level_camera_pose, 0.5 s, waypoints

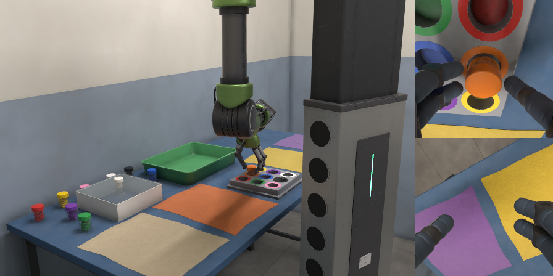R 540 327 1669, -1 100 0, -85 -1 -52, 60, tips 0 -39 145, 12 38 146, -12 38 146. L 148 494 1430, 12 98 17, -81 0 59, 40, tips 0 29 145, 12 -28 147, -12 -28 147. Base. Camera 555, -1 26 97, 100 3 0
R635582667499600500415499448060t500500500i500500500m500500500 L537624608512598517419500559040t500500500i500500500m500500500 B500500500

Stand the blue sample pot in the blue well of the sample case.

Rt500500499 L535615608512598517419500559045t500503500i500498500m500498500
